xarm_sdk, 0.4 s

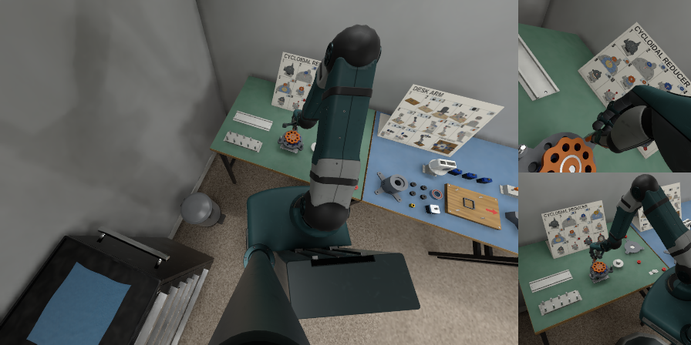R 563 -61 142, 4 0 -100, 99 -16 4, 0, tips 16 40 124, 24 56 125, 7 56 125. Base. Camera -4 169 926, 36 -2 -93, -7 -100 0
arm.set_servo_cartesian([563.0, -61.3, 141.8, 177.9, -0.2, 81.1])
arm.set_gripper_position(4)
arm.move_thumb(15.7, 40.4, 124.4)
arm.move_index(24.0, 55.8, 125.2)
arm.move_middle(6.8, 55.7, 125.3)
base.move(0.0, 0.0, 0.0)

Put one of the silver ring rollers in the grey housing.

arm.set_servo_cartesian([563.0, -61.0, 130.5, 177.7, -0.3, 81.1])
arm.move_thumb(16.3, 48.3, 121.5)
arm.move_index(22.8, 51.1, 123.5)
arm.move_middle(6.5, 50.9, 123.2)
base.move(-0.1, 0.0, 0.0)
